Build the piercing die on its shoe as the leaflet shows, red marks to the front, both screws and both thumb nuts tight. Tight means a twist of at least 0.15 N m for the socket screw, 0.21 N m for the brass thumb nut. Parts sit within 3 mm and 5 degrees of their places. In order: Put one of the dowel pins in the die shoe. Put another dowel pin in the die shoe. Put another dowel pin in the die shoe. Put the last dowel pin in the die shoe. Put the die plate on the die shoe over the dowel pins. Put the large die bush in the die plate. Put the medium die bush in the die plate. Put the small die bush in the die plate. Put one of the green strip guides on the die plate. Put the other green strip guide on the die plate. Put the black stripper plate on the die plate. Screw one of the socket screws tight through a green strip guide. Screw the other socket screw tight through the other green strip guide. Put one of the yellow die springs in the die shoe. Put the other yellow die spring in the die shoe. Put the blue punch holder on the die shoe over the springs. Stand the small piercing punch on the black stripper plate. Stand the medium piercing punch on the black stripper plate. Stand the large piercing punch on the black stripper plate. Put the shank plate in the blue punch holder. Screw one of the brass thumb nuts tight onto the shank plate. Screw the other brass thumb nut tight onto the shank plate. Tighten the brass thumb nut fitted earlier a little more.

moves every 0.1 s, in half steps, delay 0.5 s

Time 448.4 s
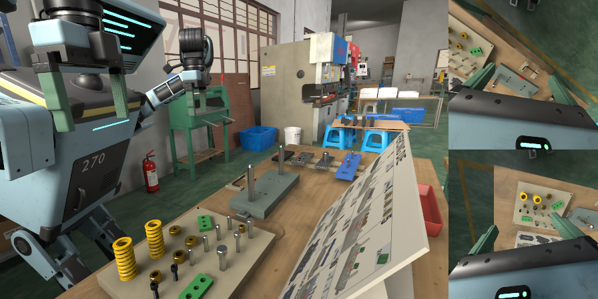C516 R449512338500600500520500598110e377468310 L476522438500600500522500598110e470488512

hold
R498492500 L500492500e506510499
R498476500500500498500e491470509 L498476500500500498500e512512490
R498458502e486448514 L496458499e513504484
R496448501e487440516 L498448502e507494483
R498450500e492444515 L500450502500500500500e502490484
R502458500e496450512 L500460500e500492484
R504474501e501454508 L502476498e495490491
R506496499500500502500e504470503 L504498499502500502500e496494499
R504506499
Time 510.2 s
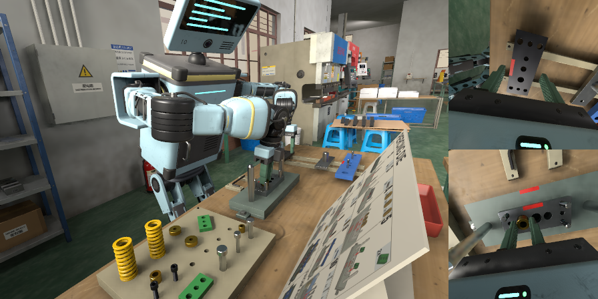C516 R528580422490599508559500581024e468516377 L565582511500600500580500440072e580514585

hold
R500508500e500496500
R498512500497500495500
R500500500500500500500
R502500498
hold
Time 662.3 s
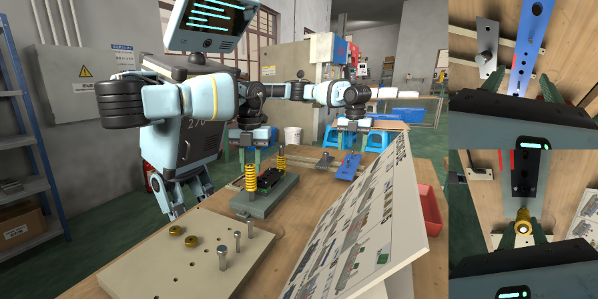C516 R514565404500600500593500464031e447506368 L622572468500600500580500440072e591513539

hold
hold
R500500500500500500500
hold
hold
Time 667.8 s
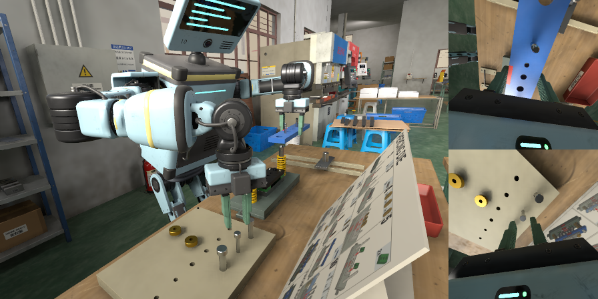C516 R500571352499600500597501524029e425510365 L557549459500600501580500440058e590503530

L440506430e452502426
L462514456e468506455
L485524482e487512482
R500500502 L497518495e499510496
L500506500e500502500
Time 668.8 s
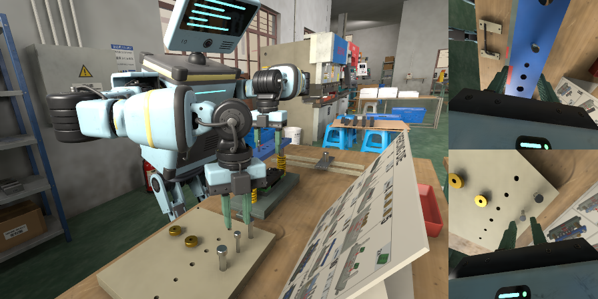C516 R500571352499600500597501524029e425510365 L530555428500600500580501440058e574504491

hold
hold
hold
L500498500
L500502498
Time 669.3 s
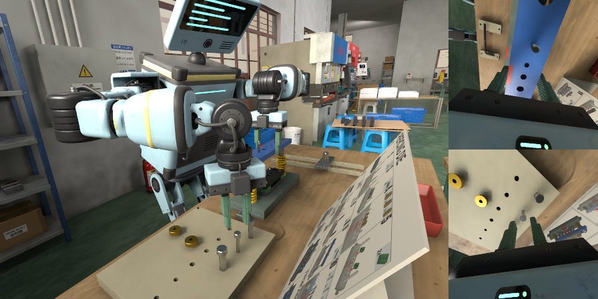C516 R500571352500600500597500524029e425510365 L530555428500600500580500440058e574505492

L500506498
L498506500
L498506502
L500506502
L500506500
L500506500
L500506500
L500508500
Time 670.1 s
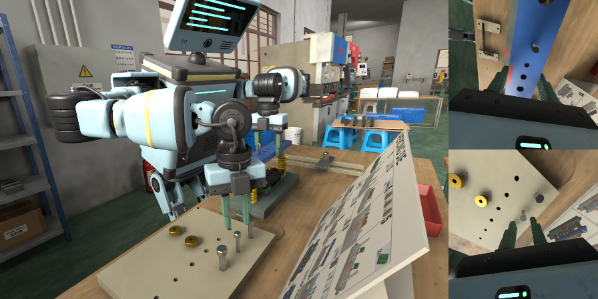C516 R500571352500600500597500524029e425510365 L531557427500600500580501440058e574506491

L500508500
L500506500
L500506500
L500506500
L500506500
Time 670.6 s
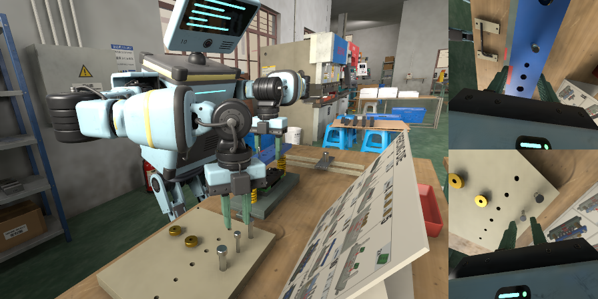C516 R500571352500600500597500524029e425510365 L530560428500600500580500440058e574507491

L500506500
L500508500
L500506500
L500506500
L500506500
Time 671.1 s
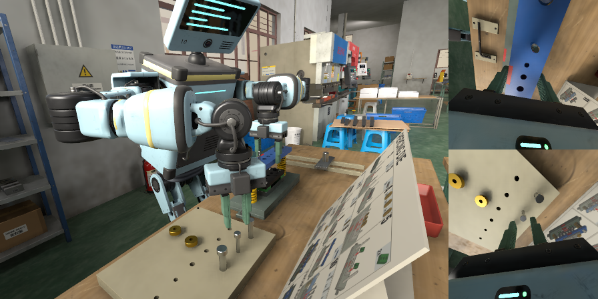C516 R500571352500600500597500524029e425510365 L530563428500600500580501440058e574509491

L500508500
L500504500
hold
L500496500
hold
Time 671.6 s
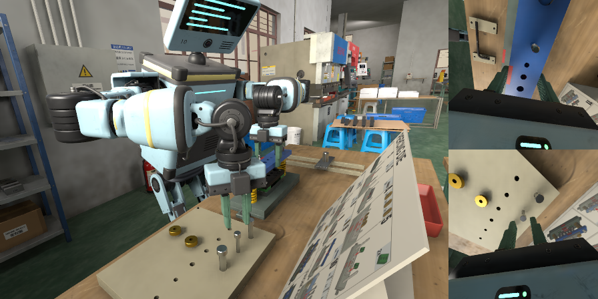C516 R500571352500600500597500524029e425510365 L530566428500600500580501440058e574511491

hold
hold
hold
hold
R500514500 L500500500500500500514
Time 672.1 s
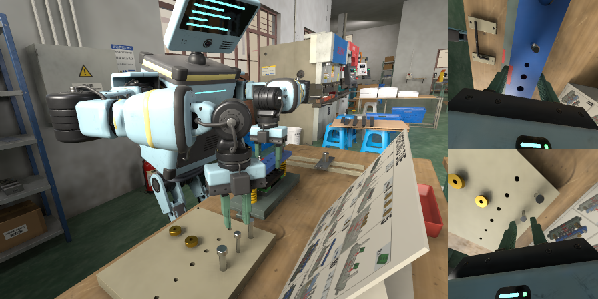C516 R500571352499600500597500524029e425510365 L530567428500600500580500440058e574511491

R500528498 L500500500500500500509
R500532498
R500526500
R500516500
R500508500
hold
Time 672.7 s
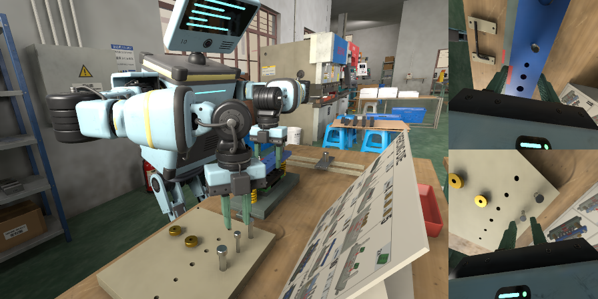C516 R500572352500600500597500524029e425511365 L531567428500600500580500440068e574511492

hold
R500500500500500500471
hold
hold
hold
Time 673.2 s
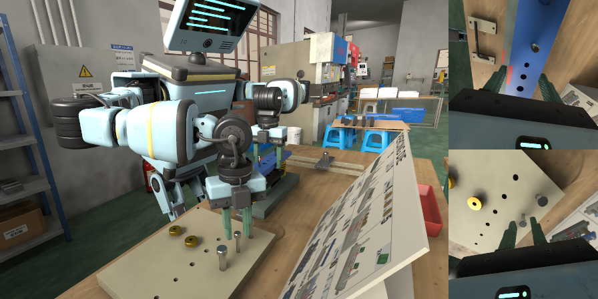C516 R500578352499600500597500524029e425513365 L530567428500600500580500440067e574511491

hold
hold
R500480500 L500480500
R500458500 L502456502500500500495
R500436502500498500500 L516436515
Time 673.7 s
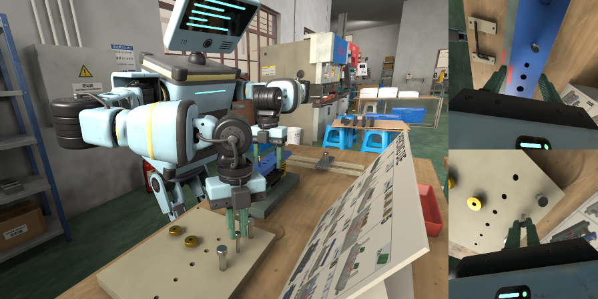C516 R500578352500600500597500524013e425513365 L530567428500600500580500440067e574512491

R501424506500496500500 L536432528
R506410515500490500500e502462500 L558446545
R510404526500480500500e508458501 L574468558
R518408543500466500500e516460502 L584482563
R524420558500454502500 L585492565
R530434571500444502500 L585498565
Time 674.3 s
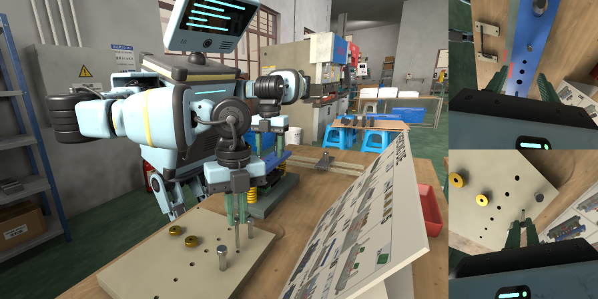C516 R500567352500600500597500525013e425510365 L533557430500600500580500440062e575507493

R535448580500436500500 L585500565e528500587
R538462586500430500500 L586500563e522498586
R539474593500426502500 L586500563e516502585
R541484595502424500500 L585504565e510506582
R541492595502424500500 L585508565e506506580
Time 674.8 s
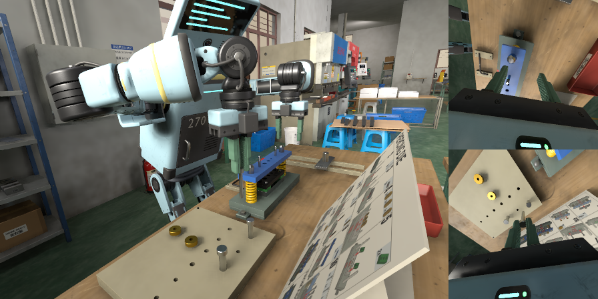C516 R505543363500600500585500553013e428500365 L554550446500600500580500440062e586504513

R541500595500424500500 L584514563
R543502595500424500500 L584520561
R543502595500424500500e571494527 L580532558
R543506595500424502500e574492533 L573548555
R541510593500424500500 L556562543
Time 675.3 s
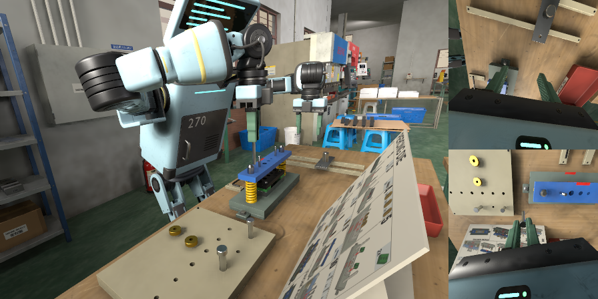C516 R516535388500600500531500595013e441495367 L578551464500600500580500440062e591505537

R541516593502424500500 L538570528
R538526584502430500500 L518562515
R532534571500442500500 L505544505
R518538543500464500500 L500526500
R506536515 L500512498
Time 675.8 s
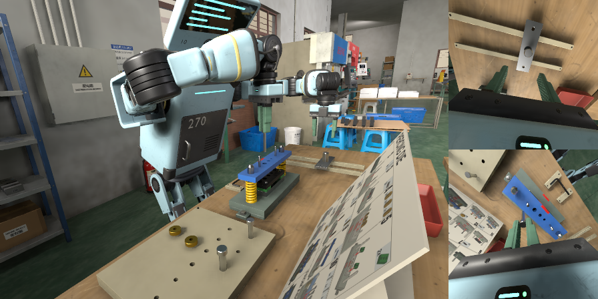C516 R528536415500600500459500591013e461495374 L600560480500600500580500440062e591509555

R500524502
R500512498
R500504500500500500500
hold
hold
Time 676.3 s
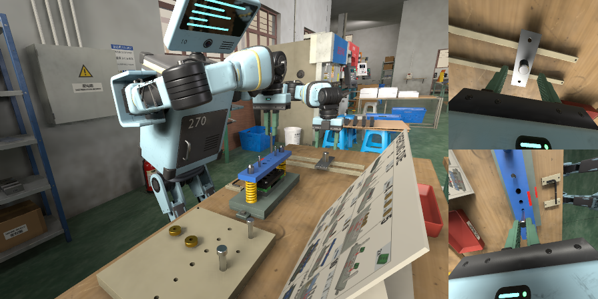C516 R535544433499600500419499559013e477499384 L603573483500600500580500440062e590514558

L498500500
hold
hold
hold
hold
hold
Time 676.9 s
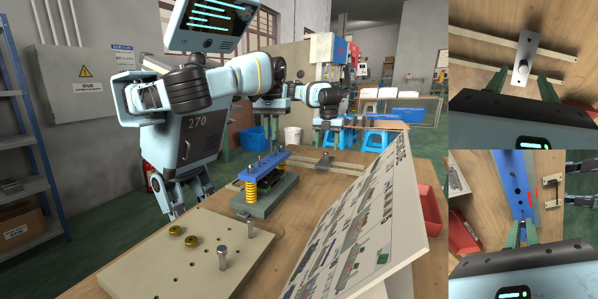C516 R535547433500600500419500559013e477501384 L603573483500600500580500440062e590514558

R500500498
R502502498
R502506498
R502508500
R500510500
R500510500e498498500
R500510498
R500510498
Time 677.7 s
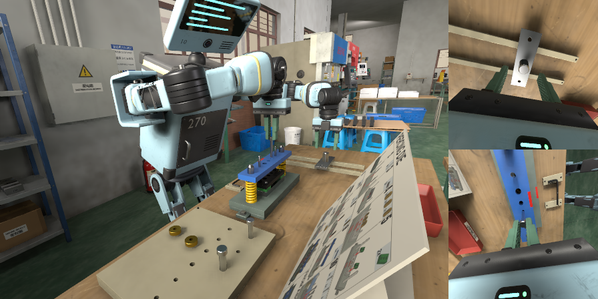C516 R536547433500600500419500559013e477501384 L603573482500600500580500440062e590514558

R500512500
R500510500
R500510500
R500510500
R500510500
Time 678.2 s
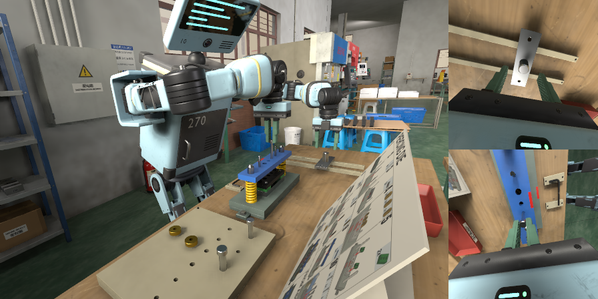C516 R536550433500600500419499559013e477502383 L603573482500600500580500440062e590514558

R500510500
R500510500502500500500
R500510500
R500510500
R500510500
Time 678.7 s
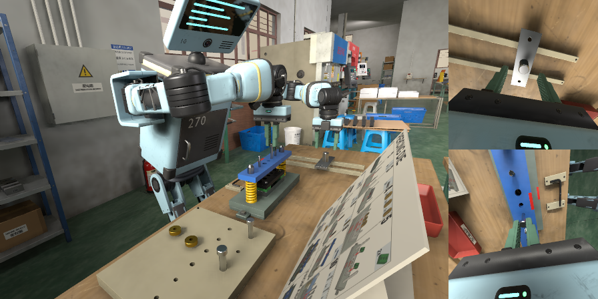C516 R536553433500600500419500559013e477504383 L603573482500600500580500440062e590514558

R500510500
R500510500
R500512500
R500512500
R500510500
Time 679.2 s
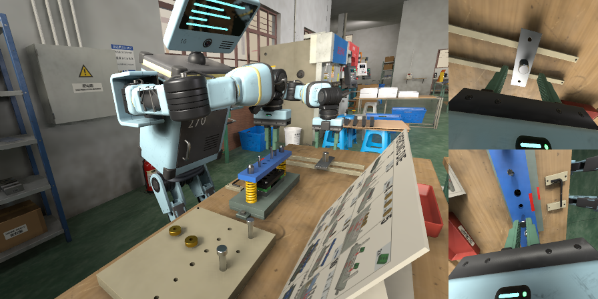C516 R536555433500600501419499559013e477506383 L603573482500600500580500440062e590514558

R500508500
R500510500
R500510500
R500510500
R500510500
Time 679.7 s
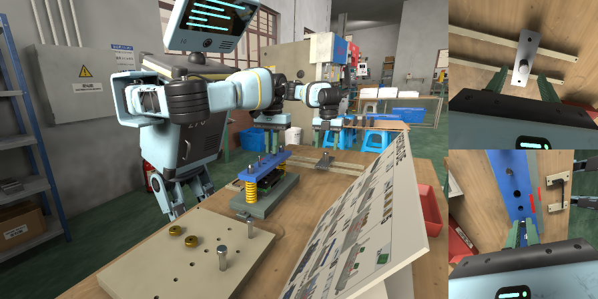C516 R536559433499600501419499559013e477507383 L603573482500600500580500440062e590514558

R500512500
R500510500
R500508500
hold
hold
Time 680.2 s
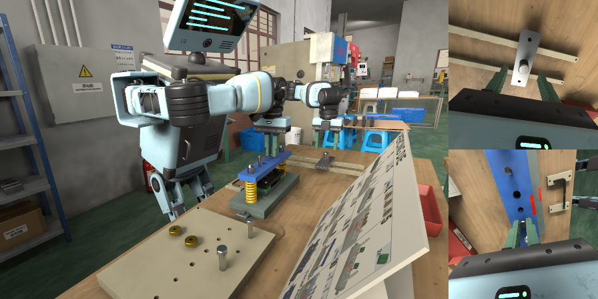C516 R536561433500600501419499559013e477509383 L603573482500600500580500440062e590514558

R500502498500500500514
R500502498500500500511
hold
hold
hold
hold
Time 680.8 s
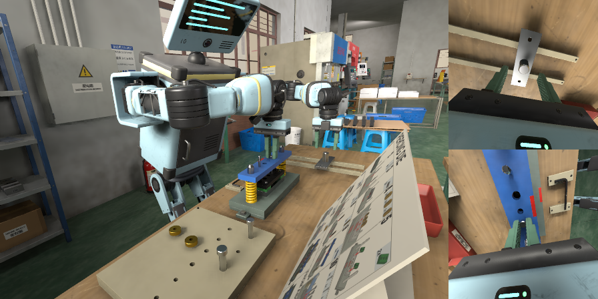C516 R536563433500600501419499559013e477510383 L603573483500600500580500440062e590514558

R498478498
R496458489500500500508
R485450461
R473452433e452470467
R465462412e435476458
R462478403e427490459
